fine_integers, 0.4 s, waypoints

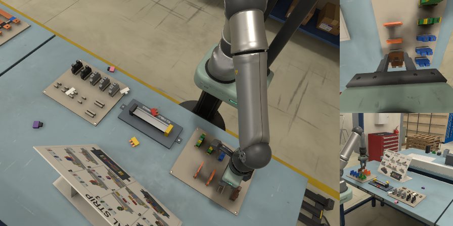R 502 206 98, 0 0 -100, -100 0 0, 41. Base. Camera 816 75 840, -48 -17 -86, -51 85 12
50203,20600,9848,22169,-22238,1,4071,0,0,0

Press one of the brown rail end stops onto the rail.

46710,6567,15804,22148,-22216,-35,138,1,-1,0
